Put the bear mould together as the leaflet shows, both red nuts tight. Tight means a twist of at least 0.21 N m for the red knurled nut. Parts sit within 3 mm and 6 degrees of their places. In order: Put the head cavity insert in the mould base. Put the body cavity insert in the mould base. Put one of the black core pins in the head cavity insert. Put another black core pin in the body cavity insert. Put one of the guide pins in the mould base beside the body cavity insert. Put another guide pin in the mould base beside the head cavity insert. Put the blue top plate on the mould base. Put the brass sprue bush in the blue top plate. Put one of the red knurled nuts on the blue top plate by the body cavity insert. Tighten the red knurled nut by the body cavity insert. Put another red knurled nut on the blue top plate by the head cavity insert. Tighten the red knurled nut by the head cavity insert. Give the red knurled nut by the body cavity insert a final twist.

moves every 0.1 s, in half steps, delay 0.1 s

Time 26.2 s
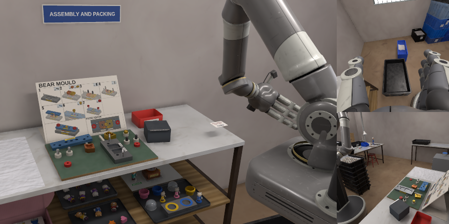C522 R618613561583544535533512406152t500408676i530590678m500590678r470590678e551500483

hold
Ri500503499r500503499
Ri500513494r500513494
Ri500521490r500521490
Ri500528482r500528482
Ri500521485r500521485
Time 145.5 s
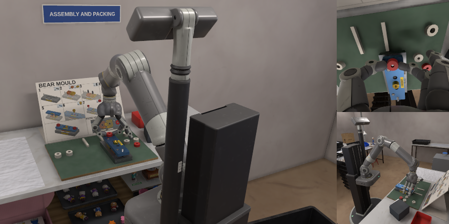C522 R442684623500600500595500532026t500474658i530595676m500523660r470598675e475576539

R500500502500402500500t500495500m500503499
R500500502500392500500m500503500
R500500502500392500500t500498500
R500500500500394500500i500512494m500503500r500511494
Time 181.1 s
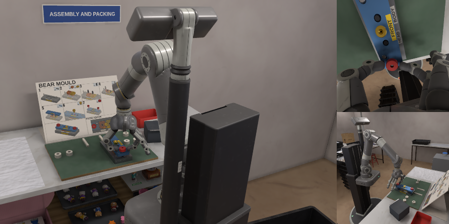C522 R462684588500600500593500537035t500469657i530608669m500527660r470610667e499561514

R500500502500400500500i500514489r500512492
R498500502500400500500i500510492r500508494
R498500500500410500500t500505501i500507494m500495500r500505496
R500500500500440500500
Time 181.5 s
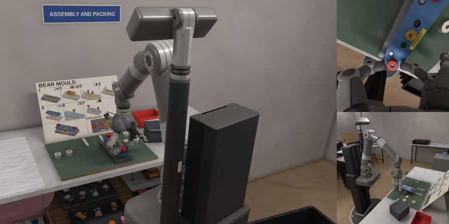C522 R461684589500600500543500590034t500470657i530623658m500527660r470622659e500561515

R500500500500470500500m500495500
R500500500500488500500t500499500m500495500
Rt500499499m500498499
Rt500501498i500498502m500495497r500498502
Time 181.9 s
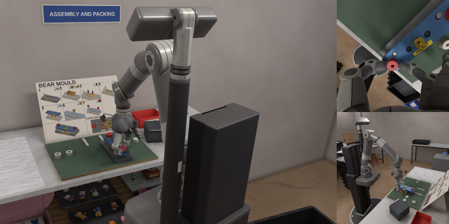C522 R462684589500600500529500596027t500472658i530624657m500523661r470625657e501560516

Rt500505498i500495505m500492496r500494506
R500500498500514500500t500506498i500493506m500491496r500492507
R500500498500552500500t500506498i500492506m500491496r500492507
R500500498500586500500t500506498i500492506m500490496r500492506
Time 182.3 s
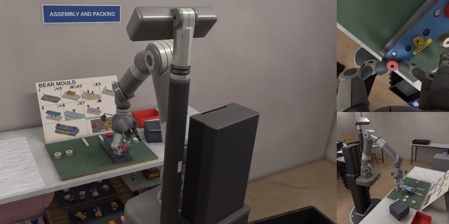C522 R462684589500600500546500589025t500474657i530618663m500522659r470618663e500561516

R500498498500600500500i500492506r500492506e488502491
R500498498500600500500i500492505r500492505
R500500498500600500500i500492505r500492505
R502500500500602500500i500492505
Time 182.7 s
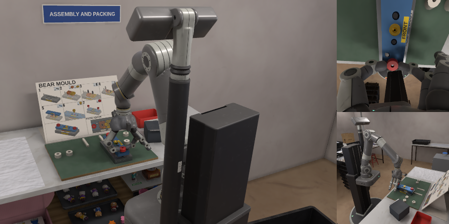C522 R462684588500600500597500523024t500474658i530607669m500522660r470607670e498561514

R500500500500600500500i500492505r500493504
R500500498500600500500i500492505r500494503
R500500498500602500500i500492504r500494503
R500500498500602500500t500505498i500495502m500492497e475506484
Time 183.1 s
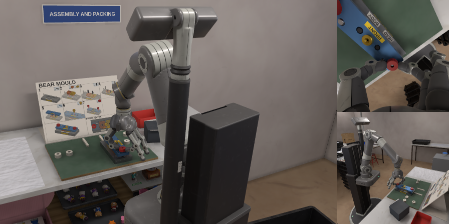C522 R462684588500600500590500456024t500474658i530600674m500521660r470601674e495562512

R500500500500576500500t500502499i500501500m500497499r500501500
R500500500500540500500t500499500i500505498m500501500r500503499
R502500500500482500500t500498500m500502500
R502500500500426500500t500497500m500503500
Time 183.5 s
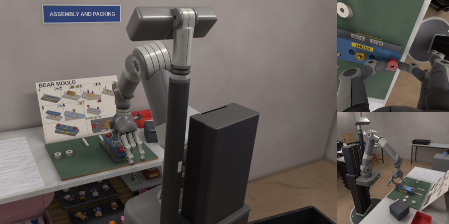C522 R462684588500600500574500433027t500472658i530601674m500523660r470603673e492562510

R502500500500400500500t500496501i500501499m500504500
R500500500500396500500t500496500
R500498500500398500500
R500498502500400500500t500500499i500510494m500502500r500510494
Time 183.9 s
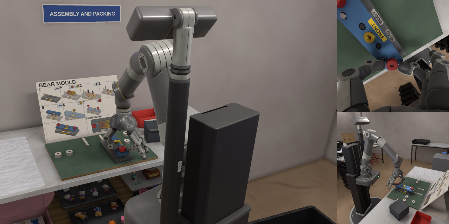C522 R462684588500600500600500504034t500469658i530602673m500526660r470603673e497561513

R500500502500400500500t500501500i500516489r500515489
R500500502500400502500i500516489r500515489
R500500500500400502500i500513490r500509493
R500500500500400500500i500509493r500508493
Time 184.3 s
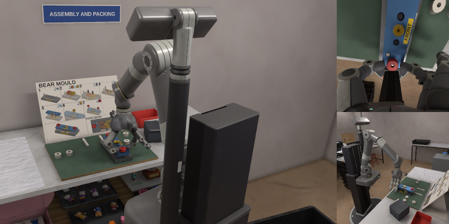C522 R462684589500600500569500572035t500469658i530618662m500528660r470615665e500561515

R500500500500416500500t500505500i500506495m500495500r500509492
R500500502500446500500r500507494
R500500500500474500500t500505500m500495500
Rt500499500m500495500
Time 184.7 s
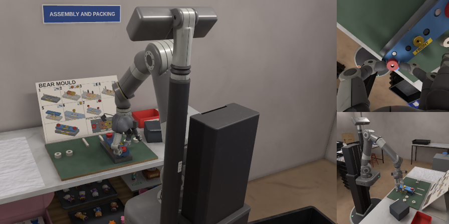C522 R461684589500600500530500595028t500473658i530624657m500524660r470622660e501561516

Rt500499500m500498499
R500500500500500500500t500501498i500497503m500495497r500499501
R500500500t500504498i500493506m500492496r500494505
Rt500505498m500491496r500490508
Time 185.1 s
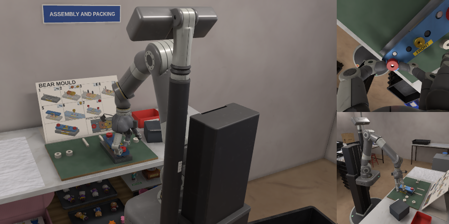C522 R462684589500600500530500596026t500473657i530622659m500522660r470623659e500561516

R500498500500520500500t500506498i500492506m500490496r500491507
R500498498500560500500i500492506r500492506
R500498498500590500500i500492506m500490496r500492505
R500498498500600500500i500492505r500492505e490502490
